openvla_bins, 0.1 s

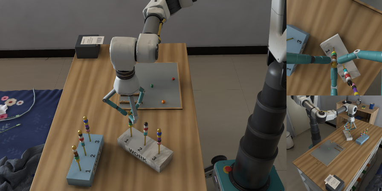R -46 85 1111, 4 75 66, 98 8 -15, 16, tips 0 -14 167, 12 7 167, -13 7 167. Base. Camera 1729, -4 -75 -66

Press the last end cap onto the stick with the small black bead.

128 128 128 128 128 128 35 128 128 128 128 128 128 128 128 128 128 128 128
